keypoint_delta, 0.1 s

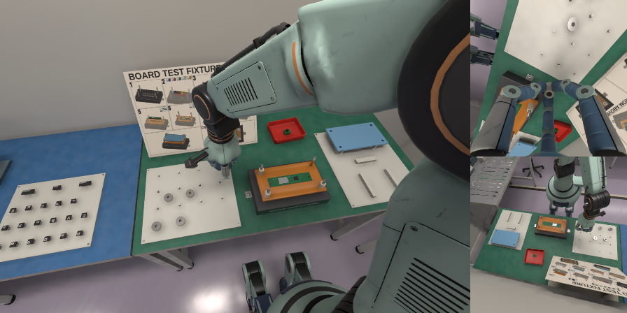R -32 503 299, 0 100 0, -17 0 99, 10, tips 0 -12 146, 12 7 145, -11 6 145. Base. Head -10 56. Camera 643, 0 83 56, 100 0 0

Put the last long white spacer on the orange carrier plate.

R556489512501500509504500490t500511495i485492492m515492492
